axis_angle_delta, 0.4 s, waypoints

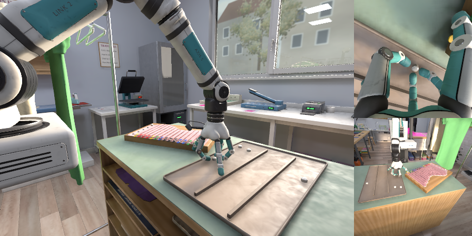R 597 -111 9, -1 1 -100, 92 -39 -1, 27, tips 0 -22 132, 105 -35 135, 13 18 132, -12 17 133, -113 -37 129. Base. Camera 108 -492 299, 62 75 -21, 77 -64 -2

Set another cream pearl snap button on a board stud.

position: 0.7 0.2 -0.5; rotation: -0.18 -0.12 -0.98 3.2; gripper: 2.8; thumb: 0.0 0.0 0.0; index: 2.4 0.8 -2.1; middle: 0.0 0.0 0.0; ring: 0.0 0.0 0.0; little: -0.2 -0.1 -0.2
base: 0.0 0.0 0.0
